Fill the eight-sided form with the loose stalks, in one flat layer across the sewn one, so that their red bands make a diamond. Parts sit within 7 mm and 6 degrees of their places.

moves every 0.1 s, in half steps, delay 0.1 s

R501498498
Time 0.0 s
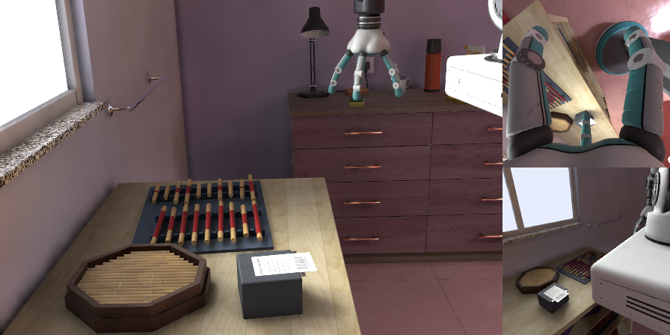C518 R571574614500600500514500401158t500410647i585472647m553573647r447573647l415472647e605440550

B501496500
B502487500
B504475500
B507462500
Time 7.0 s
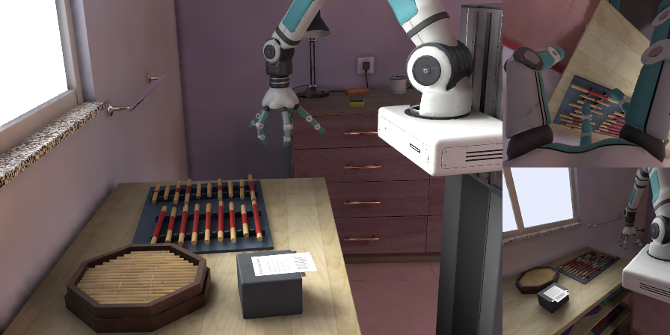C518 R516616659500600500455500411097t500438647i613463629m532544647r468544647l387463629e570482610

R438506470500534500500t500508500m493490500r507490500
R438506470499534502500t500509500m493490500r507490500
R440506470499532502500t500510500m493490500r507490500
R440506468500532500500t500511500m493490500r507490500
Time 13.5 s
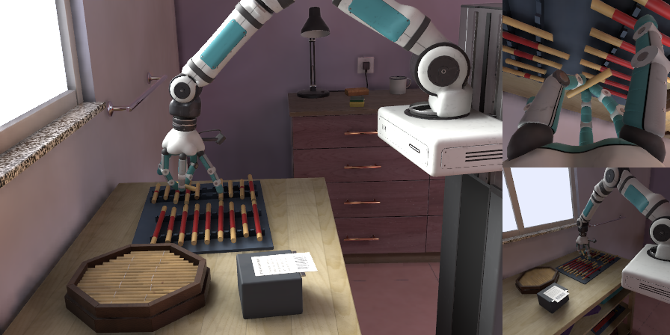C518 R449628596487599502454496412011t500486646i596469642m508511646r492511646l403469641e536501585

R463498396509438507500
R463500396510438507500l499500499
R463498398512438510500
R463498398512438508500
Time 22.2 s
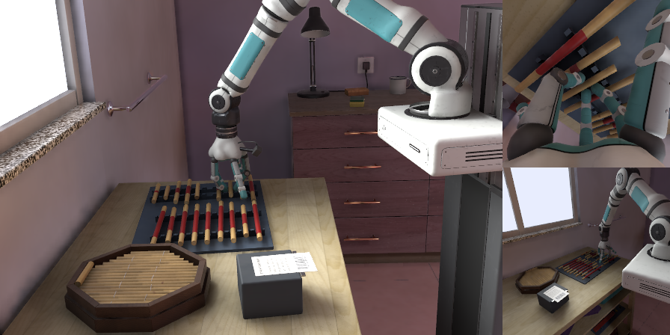C518 R479644634500600500400500494018t500483646i612464630m510514647r490514646l389464630e539504606

Rt500505500m497496500r503496500
hold
Rt500502499m499498499r501498499
Rt500504497i498501502m498497497r502497497l501500500
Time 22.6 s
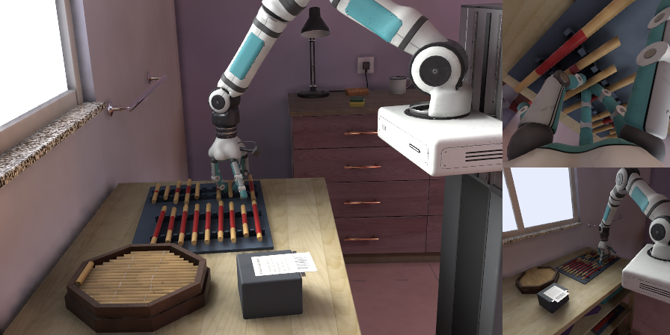C518 R479644634500600500400500494012t500486647i612463630m508511647r492511647l390464632e539504606

R502500501i495502505l503501503
R502498501t500506497i493503506m498496498r502497498l504501504
R502492501t500505498i494502505r502497499l503501503
R502484499i495502504l503501502
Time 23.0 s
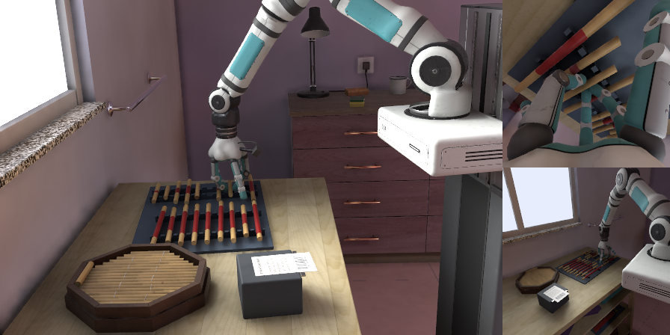C518 R479644634500600500400500494011t500487646i607465634m508511646r492511646l394466635e539504606

R502470499i494502504
R502460501
R502472501i495501503l504501503
Ri495502503l505502503
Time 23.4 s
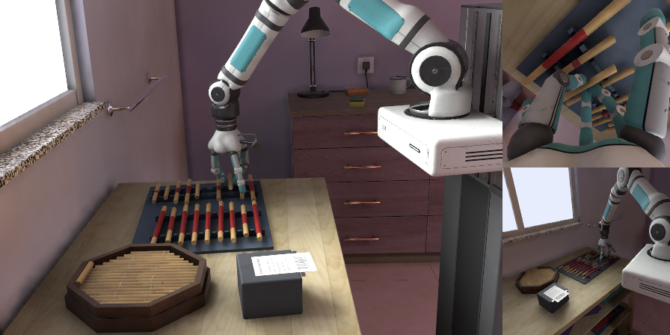C518 R479638634500600500400500494011t500486646i601467639m508511646r492511646l397466637e542501605

R501498498
hold
Ri498501501r501496499l503501502
hold
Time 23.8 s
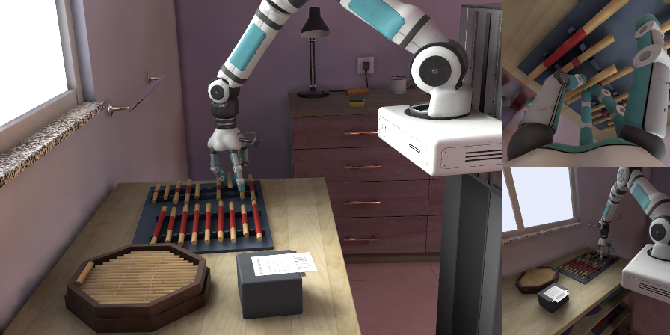C518 R479638634500600500400500494011t500486646i597469641m508511646r492511646l402468640e542500605

R501488498501488502500
R498468491501464504500
R490456470500448506500
R477458441502442507500
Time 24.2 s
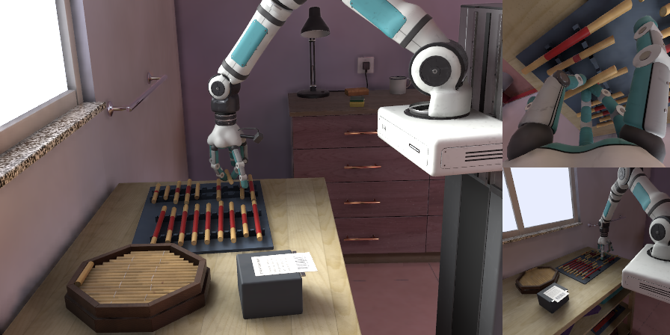C518 R478634633498600500403498477011t500486646i596469642m508511646r492511647l404469642e543498604

R465470419504440507500
R460482407504442507500
R459490405502442507500m500496499r501496498l501500500
R457496402504442507500
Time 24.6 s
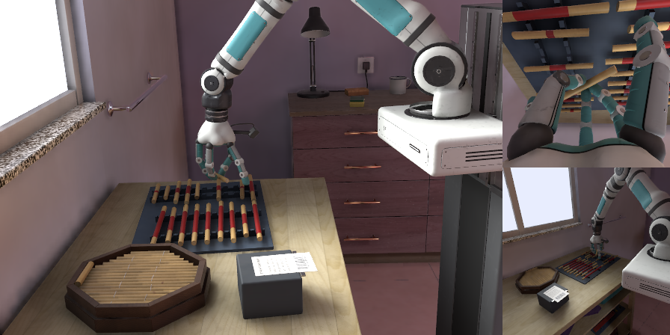C518 R470628615492600501422495438011t500486646i596469642m508511646r492511647l404469642e545494596

R457498404506442508500
R457500402506442508500
R459498405506442508500
R457498404506442508500
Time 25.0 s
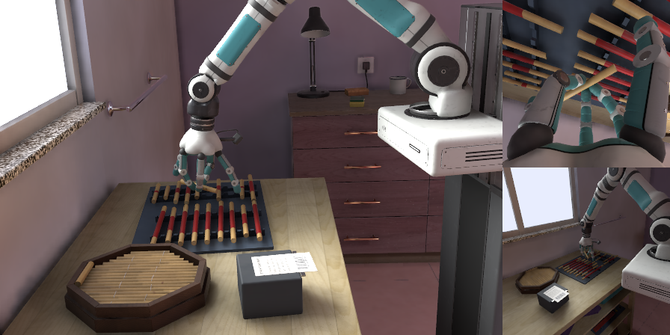C518 R460628594487599501456495411011t500486646i596469642m508511646r492510647l405469642e541495586

R457498404508442509500
R459500405509444507500
R459498405510444507500
R457498404510442507500
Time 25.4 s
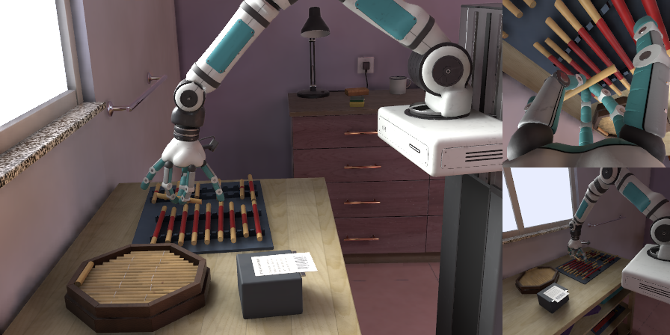C518 R450628574482598501497500400011t500486646i596469642m508511646r492510647l405469642e538498577

R457498404510442507500
R459498405512444510500
R459498405512444510500
R459498405514444508500
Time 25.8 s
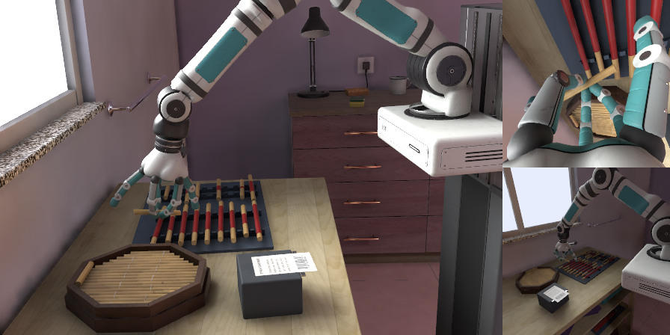C518 R441628553476597501539510408011t500486646i596469642m508511646r492510647l405469642e535503567

R456498406514444508500
R457498404514444508500
R459498405517444507500
R458498407517444507500
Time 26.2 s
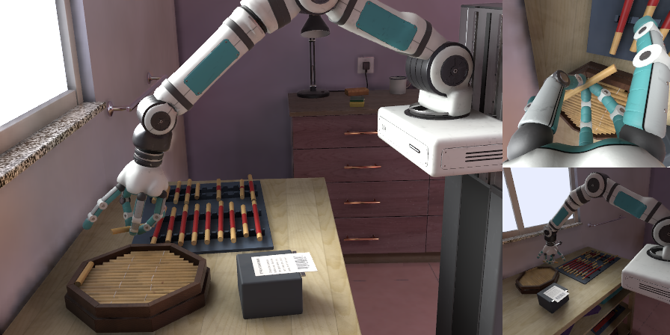C518 R431628532471596501572522434011t500486646i596469642m508511646r492510647l405469642e531511557

R456500406516446509500
R456506408518446509500
R459514418519446507500
R466526436519446507500
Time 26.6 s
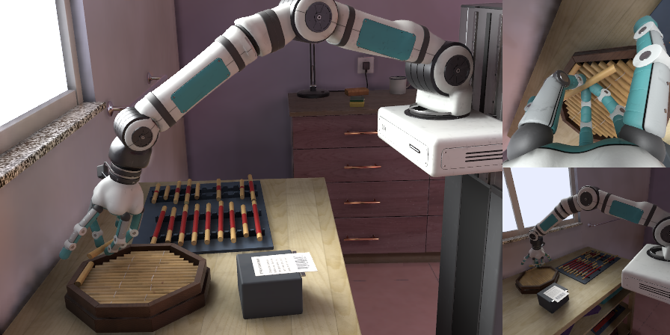C518 R421630512466594501590533472011t500486646i596469642m508510646r492510647l405469642e528523547

R477528458515460506500
R488524482507480504500
R497514497
R499506504498500501500
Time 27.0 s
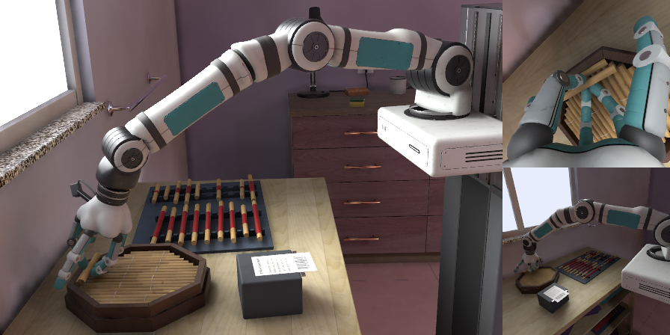C518 R416635504463593501593537497011t500486646i596469642m508510646r492510647l405469642e525537542

Rr500495498
hold
hold
hold
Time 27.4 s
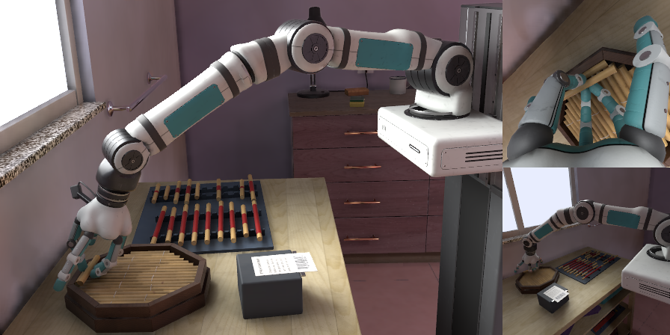C518 R416636504463593500593537497011t500486646i596469642m508510646r492510647l405469642e525538542

R503496503
R503496505
hold
R501496504
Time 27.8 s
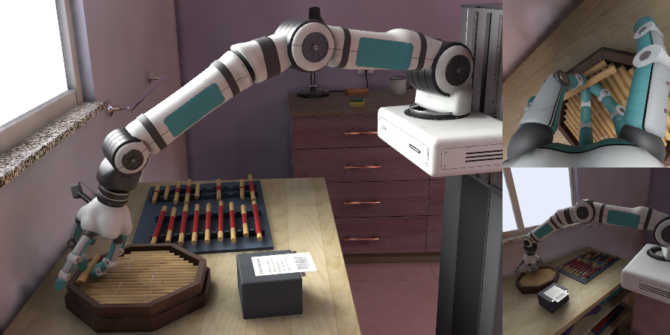C518 R416636504463593500593537496011t500486646i596469642m508510646r492510647l405469642e525537542

hold
hold
R502500501t500504498m500497499r500497498
R502502501t500501500m500499500r500499500
R503502503t500499500m500501500r500501500
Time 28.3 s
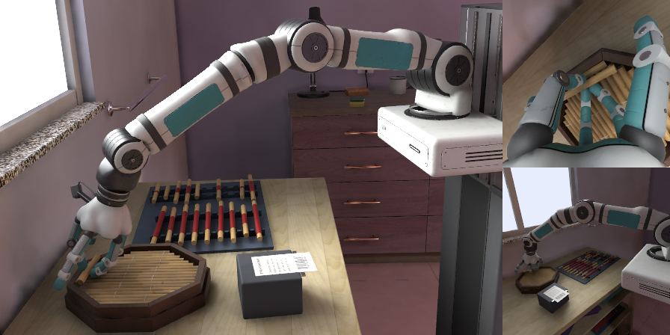C518 R416636504463593500593537496011t500486646i596469642m508510647r492510646l405469642e525537542

Rr499501500
R497498503m501501500
R495496503t500499500r499501500
R499496502t500497500m503503500r498502500
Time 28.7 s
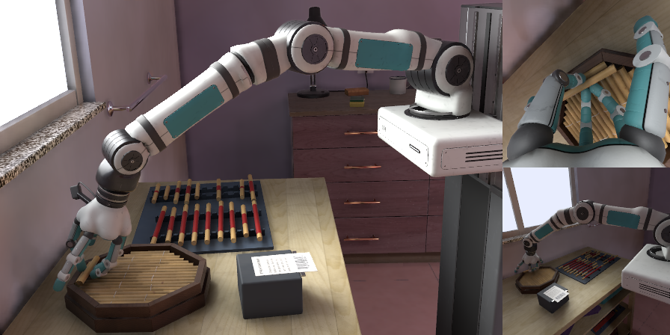C518 R415637504463593500593537497013t500485647i596469642m508512647r491511646l405469642e525538542

R504490501t500495500r497503500
R503484503t500497500i505498497m503503500r497503500l495498497
R504476509498504499500t500501500i510496493m500501500r500501500l489497493
R504470530492522498500i511496492l488496492
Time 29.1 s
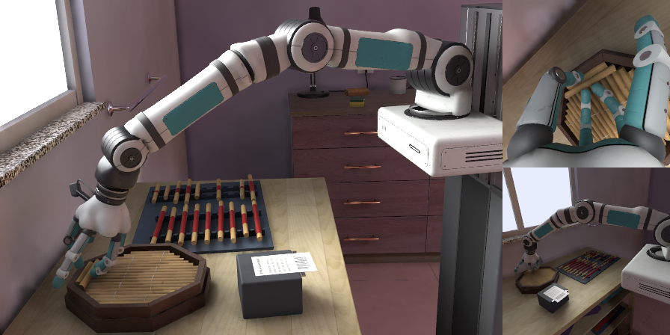C518 R415635504463593500593537496021t500480647i598469641m511514647r489514646l403468641e525537542

R505464554485540496500i510497493m499499500l489496492
R508470579479552494500i507498495l492497493
R510480596479558492500i505498496l494498495
R509490605479560492500i504499497
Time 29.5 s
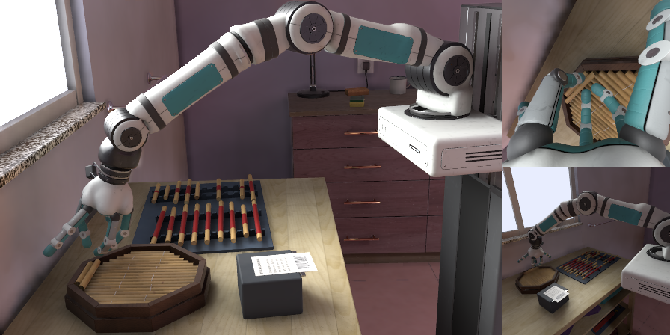C518 R416629514465594500589533470018t500483647i609465633m510514647r490514646l391464633e526529547

R509494605479560492500i503499497
R509496605481560493500
R509498607482560491500
R511498607484562491500
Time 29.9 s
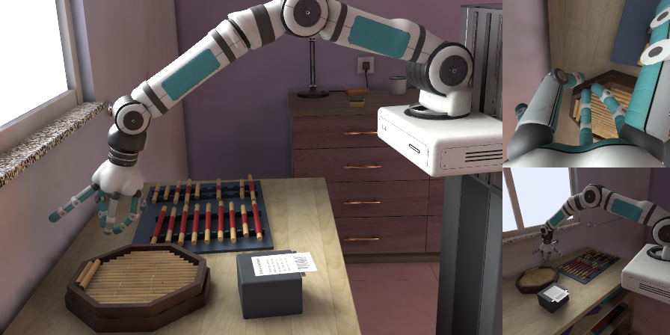C518 R418628539471596500564519425018t500483647i612464630m510514647r490514646l387463629e525522558

R511498605484562491500
R509496605486562492500
R508496604486562492500
R509498605488560492500
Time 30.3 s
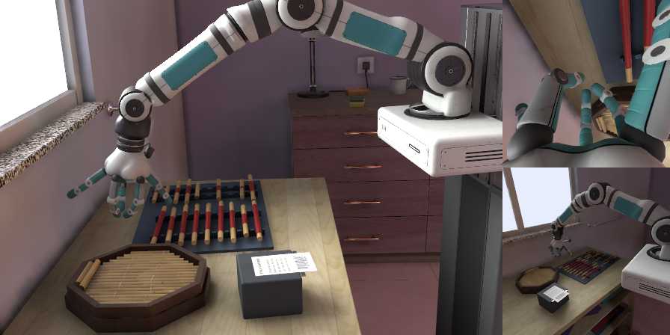C518 R420628562478597501524506403018t500483647i613464629m510514647r490514646l387463629e524519568

R509498605488560492500
R509498605488562492500
R509498605490562493500
R509498605492562491500
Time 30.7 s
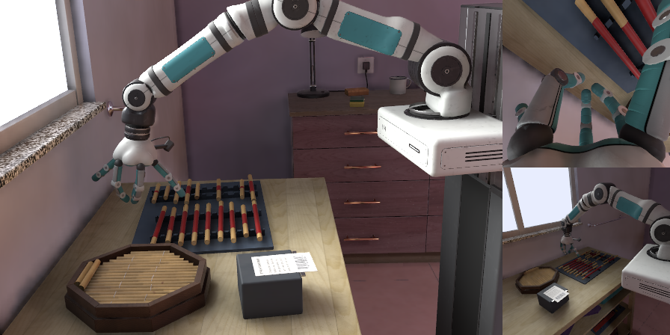C518 R422628584483599500478496402018t500483647i613464629m510514647r490514646l387463629e524520579

R509498605492562491500
R509498605492564491500
R509498605494564492500
R509502605496562493500
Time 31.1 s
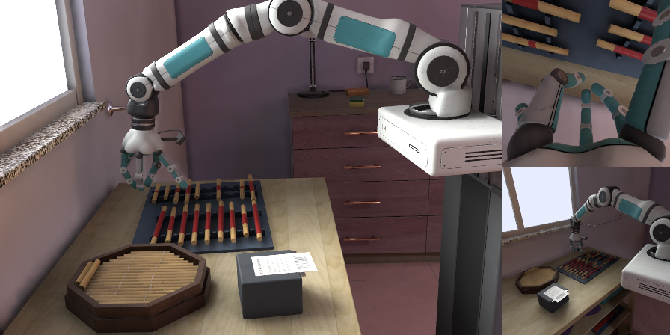C518 R424628606490599500436493424018t500483647i613464629m510514647r490514646l387463629e523524589

R511508601496562493500
R509520592496564493500
R506532579498564493500
R505538549498562493500
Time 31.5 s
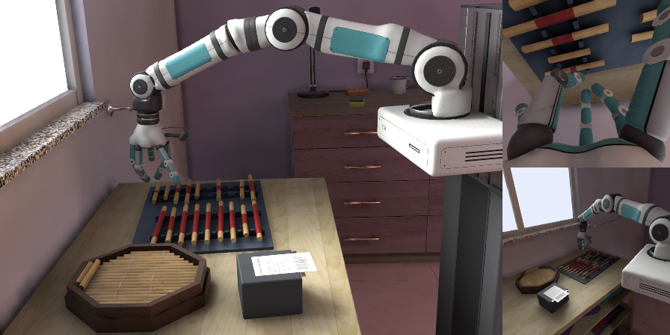C518 R426631627496600500408496461018t500483647i613464629m510514647r490514646l387463629e522533599

R503536520500558494500
R503520503501538496500
R502506499
hold
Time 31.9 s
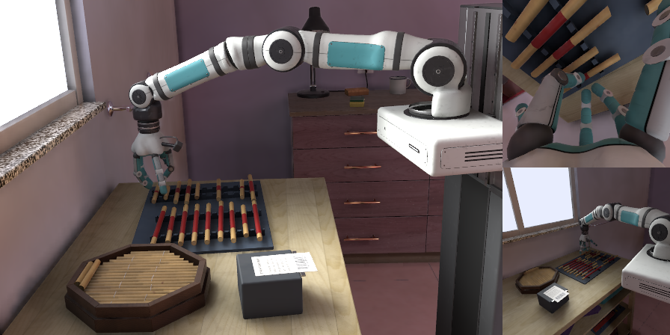C518 R426638631500600500400500495018t500483647i613464629m510514647r490514646l387463629e520546603

hold
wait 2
R503498497
hold
hold
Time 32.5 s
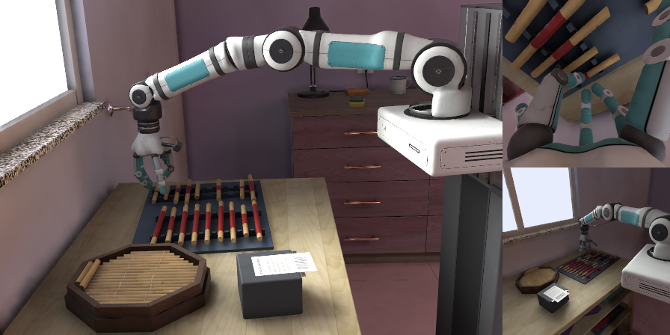C518 R426638631500600501400500494018t500483647i613464629m510514647r490514646l387463629e520546603

hold
R502512499
R502524499
R502526499
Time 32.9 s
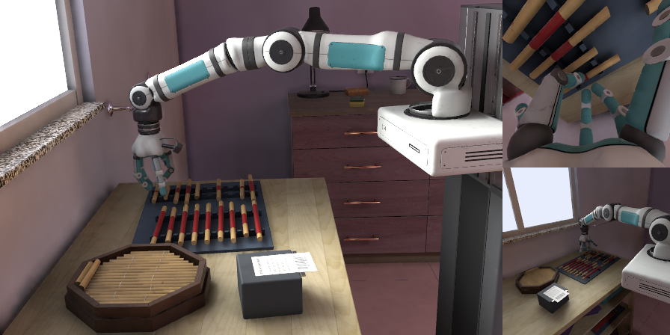C518 R426640631500600501400500494018t500483647i613464629m510514647r490514646l387463629e520546603

R502518499
R504514499
R502508499
R502502501
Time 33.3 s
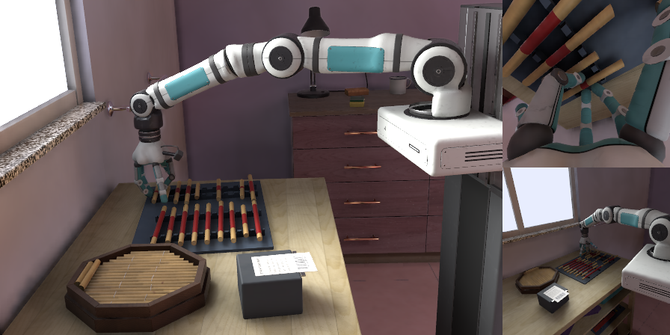C518 R426644631500600501400500494018t500483647i613464629m510514647r490514646l387463629e520550603

hold
hold
Rt500504500m498497500r502498500
Rt500505500m497496500r503496500
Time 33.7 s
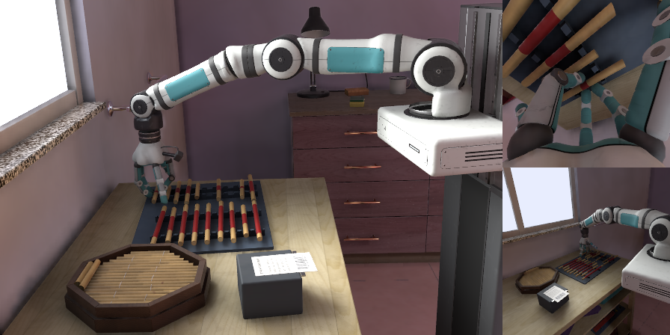C518 R426644631500600501400500494018t500483647i613464629m510514647r490514646l387463629e520550603

hold
Rt500503499i499500501m498498499r501498499
Rt500505496i496501504m498496497r502497497l503501503
Ri494502505l506502505
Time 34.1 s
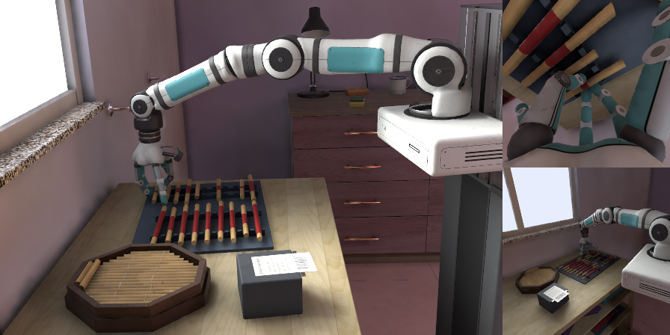C518 R426644631500600501400500494012t500486647i612464629m508511647r492512647l387463630e520550603

R502494499t500507497i494502505m498495498r503496498l507502506
R502488499t500506498i494502505r502496499l506502505
R502476499i494502505l506502505
R504462499i494502504l505502504
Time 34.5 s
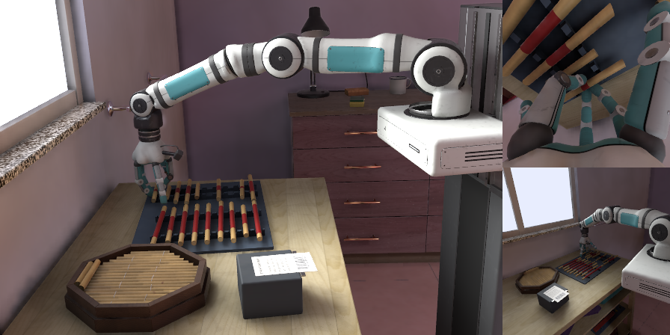C518 R426643631500600501400500494011t500487647i606466635m508511647r492511646l394466636e520550603

R504464499i494502504m498495497l503501502
R502480499i495502503l501500500
Ri495502503l501500500
Rl503501502
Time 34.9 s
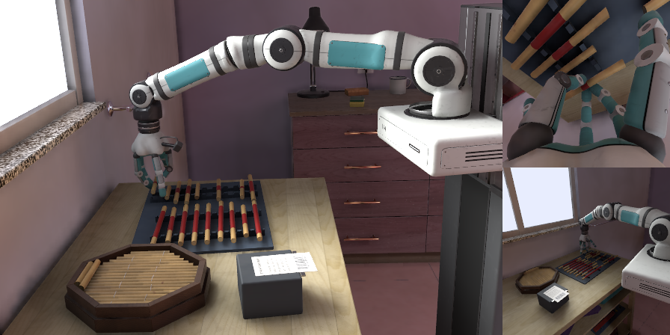C518 R426638631500600501400500494010t500487647i599468640m508511647r492511647l399467639e520545602

Rl505502503
R503488497499486502500
R502468492501462504500
R502456471502444507500
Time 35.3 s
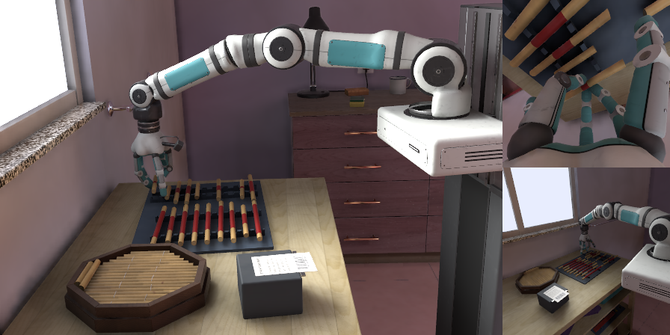C518 R426637631499600500401499487010t500487647i596469641m508511647r492511647l403469641e520544602

R503456440502438507500
R502468415502436507500
R499480402504436507500
R498490398506438508500m499495498r501495498l501500501
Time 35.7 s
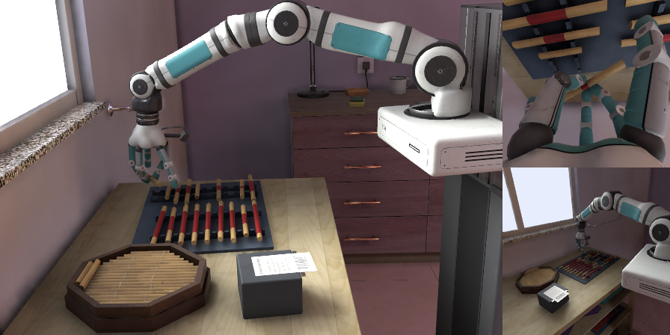C518 R426629617493600500417495444010t500487647i596469641m508511647r492511647l404469641e522530597

R498494398506438508500
R498498398506438508500
R498498398506438508500
R498498398509438507500
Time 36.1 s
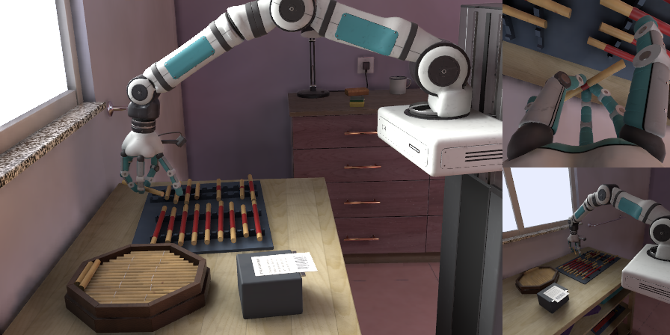C518 R425628595487599501452494413010t500487647i596469641m508511647r492511647l404469642e524521587

R498496398510438507500
R498498398510438507500
R500498400510438507500
R498498399512438508500
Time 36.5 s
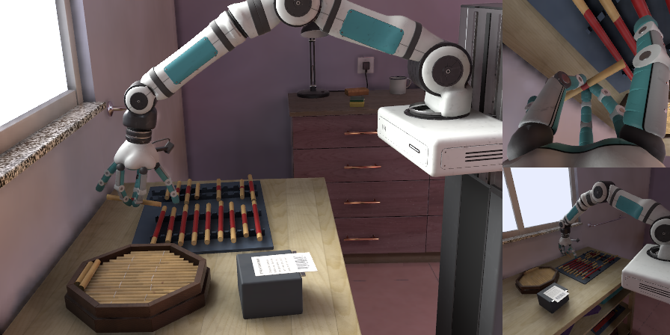C518 R424628573482598501497501400010t500487647i596469641m508511647r492511647l405469642e525518576

R498498398512440508500
R498498398512440508500
R500498400514440508500
R498498399514440508500
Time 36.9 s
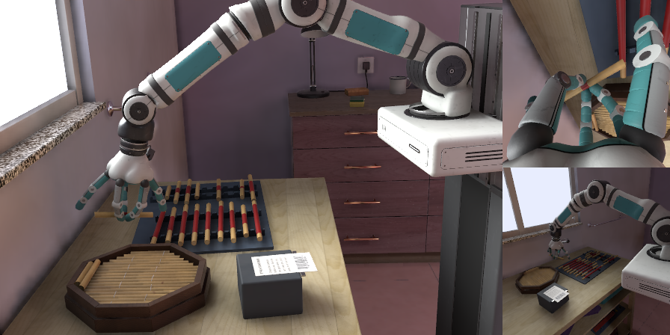C518 R423628551476597501541511409010t500487647i596469641m508511647r492511647l405469642e526517566

R498498399517440507500
R498498399517440507500
R498500399519440507500
R497502401519440507500
